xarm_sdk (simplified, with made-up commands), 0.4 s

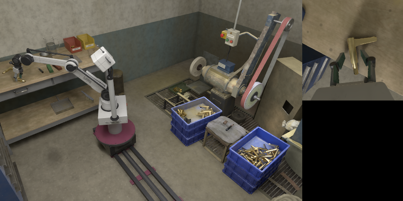R 926 -170 934, 31 -14 -94, -42 -91 0, 53. Base. Camera -132 2024 2179, -11 -79 -60, -99 14 1
arm.set_servo_cartesian([925.9, -169.8, 933.9, 179.9, -20.0, -24.7])
arm.set_gripper_position(355)
base.move(0.0, 0.0, 0.0)

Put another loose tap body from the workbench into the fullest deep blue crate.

arm.set_servo_cartesian([928.1, -170.7, 918.6, 180.0, -20.0, -24.7])
base.move(0.0, 0.1, 0.0)
